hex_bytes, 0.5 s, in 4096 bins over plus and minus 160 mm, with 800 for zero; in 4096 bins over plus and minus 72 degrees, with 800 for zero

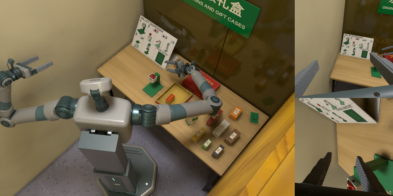R 86 1627 1217, -67 48 56, 23 86 -46, 60. L -688 1225 979, 55 37 75, 83 -24 -50, 128. Base. Camera 1848, -4 87 50, 100 4 0

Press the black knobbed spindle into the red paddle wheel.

A138329138B4900B7F815800800800800800800000800800800
